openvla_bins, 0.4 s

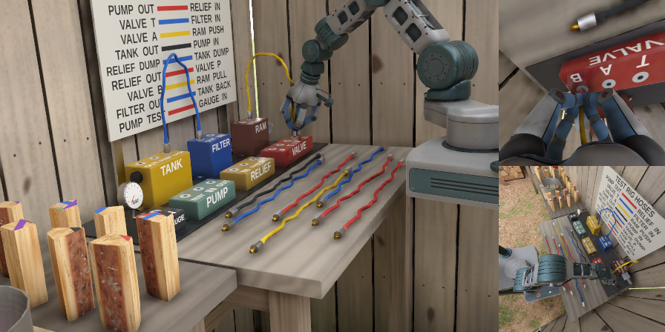R 152 -132 1828, -20 81 55, -98 -20 -6, 3, tips 0 -6 155, 9 0 157, 0 16 156, -16 0 156. Base. Camera 445, -7 -96 -26

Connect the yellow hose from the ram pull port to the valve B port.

129 138 130 128 128 128 0 128 128 128 128 128 128 128 128 128 128 128 128 128 128 128
